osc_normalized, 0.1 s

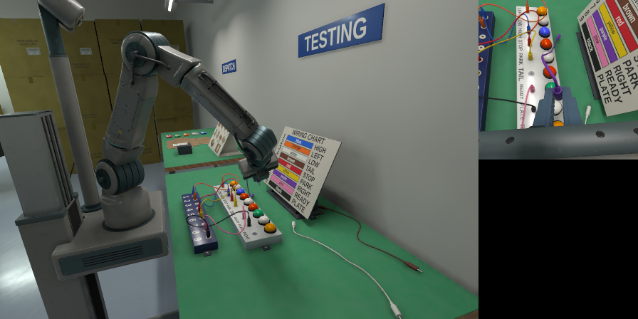R 481 -104 219, 23 70 -67, 97 -9 24, 10. Base. Camera 196 -852 514, 28 92 -28, 95 -30 -6

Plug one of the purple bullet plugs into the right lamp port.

[-0.053, -0.067, -0.122, 0.024, 0.059, -0.061, 0.99, 0.000, 0.000, 0.000]
